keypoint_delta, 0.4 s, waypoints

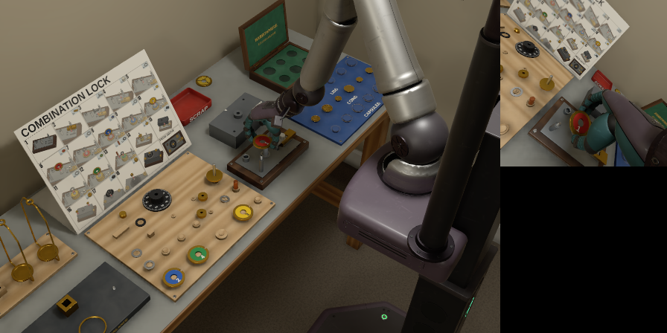R 38 1177 1252, 0 100 0, -85 0 52, 45, tips 15 15 124, 24 76 125, 7 76 125, -10 43 56, -22 42 51. Base. Camera 1272, 0 71 70, 100 0 0

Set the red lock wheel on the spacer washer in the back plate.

R511523523486500509512500493t501518497i499491499m500491498r500500501l501500500 B500500500
